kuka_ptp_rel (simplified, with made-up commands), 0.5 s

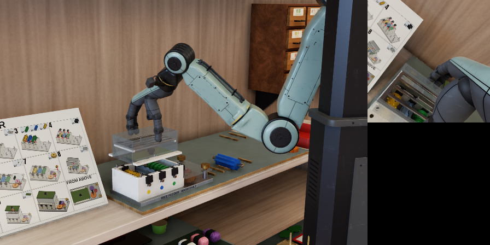R joints -72 13 119 -22 -101 28, 294 471 197, 0 0 -100, 83 56 0, 92, tips 20 2 148, 30 113 150, 8 113 150, -13 51 67. Torso joints 701. Base. Camera -1117 628 579, 95 -18 -24, -19 -98 1

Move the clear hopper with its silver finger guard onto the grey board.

PTP_REL {A1 9.28, A2 9.79, A3 -15.10, A4 5.29, A5 7.41, A6 -5.02}
GRIP(77.4)
